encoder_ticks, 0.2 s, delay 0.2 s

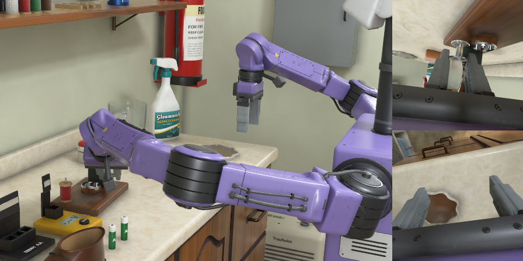R joints 110 70 95 101 44 145 156, 462 -362 133, 0 0 -100, 0 100 0, 94. L joints 105 38 76 78 -33 -56 -26, 652 77 82, 29 -68 -67, 92 40 0, 27. Torso joints 633. Camera -72 1346 561, 36 -90 -25, -92 -38 4
3294,2846,3129,3198,2545,3700,3818,94,3247,2479,2909,2931,1668,1416,1756,27,633

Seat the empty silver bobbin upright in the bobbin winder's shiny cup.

3295,2846,3129,3199,2545,3701,3817,94,3198,2389,2941,2708,1750,1317,1670,23,633
